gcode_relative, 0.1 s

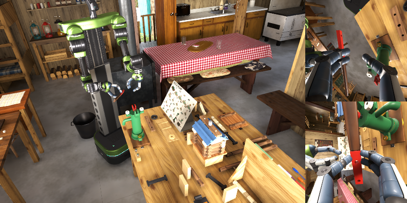R 568 -171 346, 71 51 -49, -21 -51 -84, 18, tips 0 -18 144, 12 17 145, -12 17 145. L 617 -81 374, -33 -37 -87, 80 37 -47, 29, tips 0 24 145, 12 -23 147, -12 -23 147. Base. Camera 1886 -910 1190, -66 53 -54, 66 75 -7

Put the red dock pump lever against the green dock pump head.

T1 G91 G1 X0.0 Y0.0 Z0.0 A0.0 B0.0 C0.0 S2.7
T2 G91 G1 X0.0 Y0.0 Z0.0 A0.0 B0.0 C0.0 S29.5
M100 (base) 0.8 -15.3 1.0
